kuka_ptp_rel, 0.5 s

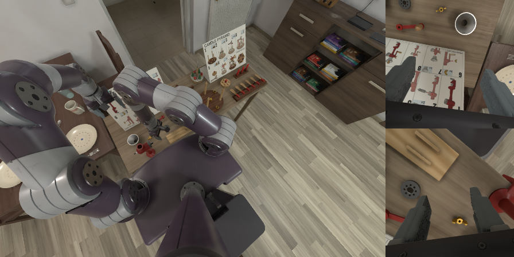R joints -33 53 18 104 3 11 -18, 333 -8 111, -9 -4 -100, -74 67 4, 58. L joints -10 21 19 92 0 49 10, 468 120 359, 0 0 -100, 0 100 0, 94. Torso joints 844. Base. Camera -11 -30 913, 30 -20 -93, -56 -83 0

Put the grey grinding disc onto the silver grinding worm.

R: PTP_REL {A1 7.17, A2 6.52, A3 -0.46, A4 -6.63, A5 -2.06, A6 0.47, A7 40.94}
